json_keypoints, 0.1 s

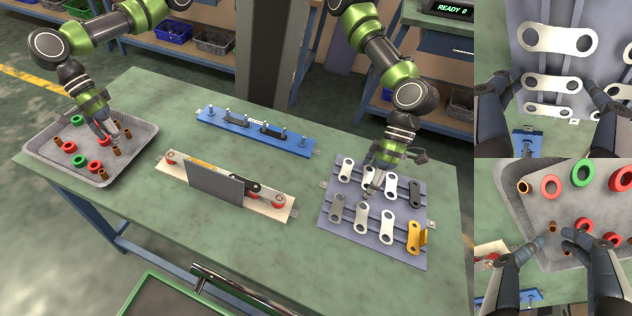R 468 -378 920, 0 0 -100, -43 -90 0, 24, tips 0 -21 146, 12 20 146, -12 20 147. L 428 343 862, -2 0 -100, 97 -23 -2, 98, tips 0 58 146, 12 -57 146, -12 -57 147. Base. Camera 884 43 1439, -62 -9 -78, -18 98 2
{"right": {"points": [468.6, -377.5, 1040.3, 477.6, -357.9, 920.3, 458.9, -397.6, 920.4], "thumb": [0.0, -20.7, 145.6], "index": [11.5, 20.3, 146.4], "middle": [-11.5, 20.1, 146.6]}, "left": {"points": [430.5, 343.1, 981.5, 485.6, 330.1, 860.4, 370.8, 356.7, 862.6], "thumb": [0.0, 58.3, 145.8], "index": [11.5, -56.9, 146.5], "middle": [-11.5, -56.6, 146.6]}, "base": [0.0, 0.0, 0.000]}

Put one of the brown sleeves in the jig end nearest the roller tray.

{"right": {"points": [469.8, -376.4, 1030.6, 478.8, -356.7, 910.5, 460.0, -396.6, 910.7], "thumb": [0.0, -21.0, 145.7], "index": [11.5, 20.4, 146.3], "middle": [-11.5, 20.2, 147.2]}, "left": {"points": [430.7, 343.0, 981.4, 485.8, 330.0, 860.2, 370.9, 356.7, 862.6], "thumb": [0.0, 58.0, 145.9], "index": [11.5, -57.2, 146.4], "middle": [-11.5, -57.0, 146.6]}, "base": [0.0, -0.1, 0.000]}
